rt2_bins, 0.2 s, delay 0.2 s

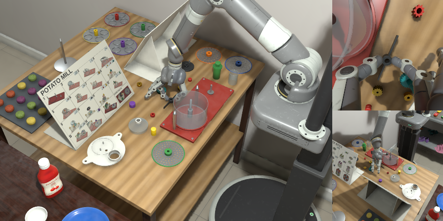R 585 26 34, 1 14 -99, 95 31 5, 18, tips 0 -23 176, 30 108 169, 0 18 178, -30 108 169. Camera -149 1188 1373, 38 -58 -72, -84 -55 0

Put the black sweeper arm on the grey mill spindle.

0 128 128 129 128 128 128 250 128 128 128 128 131 126 128 128 128 128 131 126
